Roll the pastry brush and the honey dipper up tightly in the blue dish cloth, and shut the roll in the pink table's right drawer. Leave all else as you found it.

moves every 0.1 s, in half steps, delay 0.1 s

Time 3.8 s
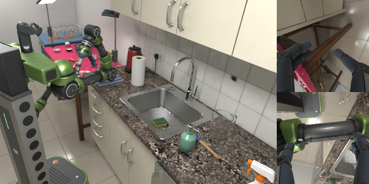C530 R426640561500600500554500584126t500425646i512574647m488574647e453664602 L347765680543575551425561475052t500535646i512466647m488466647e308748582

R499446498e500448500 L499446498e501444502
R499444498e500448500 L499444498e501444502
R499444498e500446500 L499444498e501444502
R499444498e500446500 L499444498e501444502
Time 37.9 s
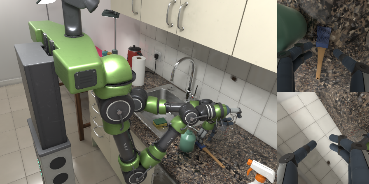C530 R615641448583547531445580524028t500477646i512522647m488522647e503692415 L602702478494600497587507549045t500532645i512470647m488469646e505646486

hold
L494514501500502500500
L492528502
L492538502
L495538503500502500500
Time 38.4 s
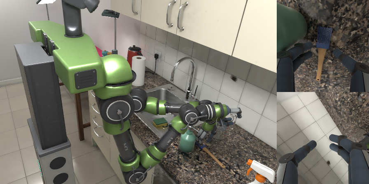C530 R615641448583547531445580525028t500477646i512522647m488522647e503692415 L602704478494600497587507548045t500532645i512470647m488469646e504646486

L495536503
L496530502i500499500
hold
L496508500
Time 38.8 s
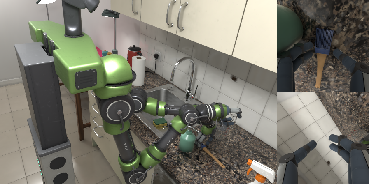C530 R615641448583547531445580524028t500477646i512522647m488522647e503692415 L602710478493600497588507548045t500532645i512470647m488469646e504646486

hold
hold
Lt500497500i500504500m500503500
Lt500496500i500505500m500504500
